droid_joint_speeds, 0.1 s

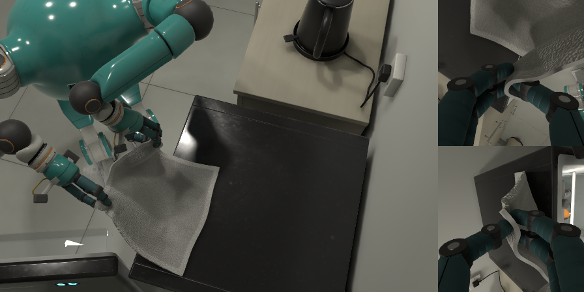R joints 129 81 -60 114 -96 64 34, 602 -112 1026, 67 43 -60, -47 -38 -79, 0, tips 0 -6 142, 12 7 145, -12 5 144. L joints 161 41 -95 94 -69 107 -43, 482 53 963, 21 43 -88, -47 -74 -48, 0, tips 0 8 146, 12 -5 147, -12 -5 147. Torso joints 269. Camera 1015 -43 1984, -39 21 -90, 48 88 0

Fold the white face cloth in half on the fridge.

[0.15, -0.04, 0.08, -0.38, 0.33, 0.28, -0.42, 1.00, 0.000, 0.000, 0.000, 0.000, 0.000, 0.000, 0.000, 0.000, 0.000, -0.09, -0.12, 0.14, -0.58, 0.11, 0.00, -0.38, 1.00, 0.000, 0.000, 0.000, 0.000, 0.000, 0.000, 0.000, 0.000, 0.000, -0.001]
